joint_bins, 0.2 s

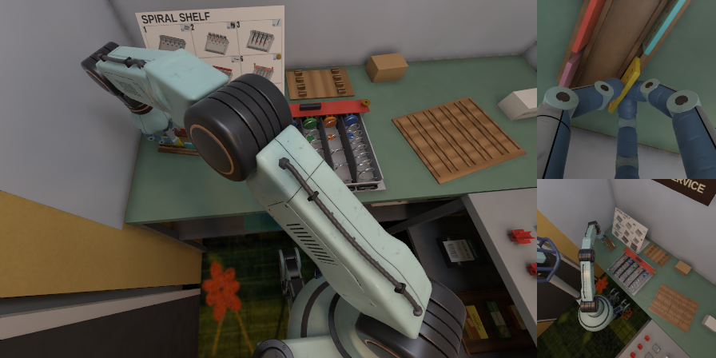R joints -47 49 52 -12 70 -118, 454 472 65, 6 -2 -100, -98 21 -7, 1, tips 0 -12 146, 6 4 146, -5 4 146. Torso joints 174. Base. Camera 40 205 602, 42 -4 -90, -9 -100 0

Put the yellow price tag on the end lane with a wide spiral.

127 114 132 128 139 140 0 128 128 128 128 128 128 128 128 128 128 128 128 128
